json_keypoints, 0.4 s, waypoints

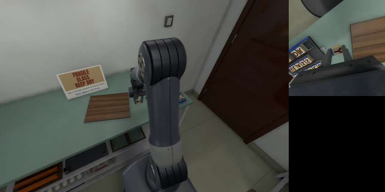R 471 -67 945, 1 0 -100, 25 97 0, 34. Base. Head -26 47. Camera 13 118 1522, 61 -31 -73, -45 -90 0
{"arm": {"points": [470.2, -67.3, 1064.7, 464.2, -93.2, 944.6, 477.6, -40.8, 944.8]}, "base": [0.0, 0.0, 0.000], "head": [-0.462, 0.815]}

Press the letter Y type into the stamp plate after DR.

{"arm": {"points": [445.2, -118.3, 1063.8, 429.1, -132.4, 943.7, 462.7, -104.0, 943.9]}, "head": [-0.459, 0.815]}
